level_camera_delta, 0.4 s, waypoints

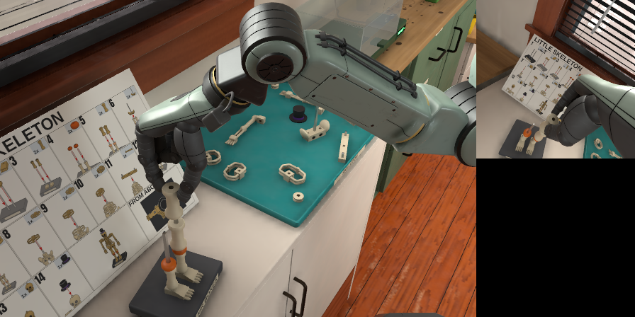R -95 459 510, -7 99 -12, -87 0 48, 11, tips 20 34 149, 21 74 150, 8 54 76, -13 51 67. Camera 694, 0 63 78, 100 0 0

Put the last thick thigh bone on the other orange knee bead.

R488505480500501500489t502511498i501489497m500500500r500499500
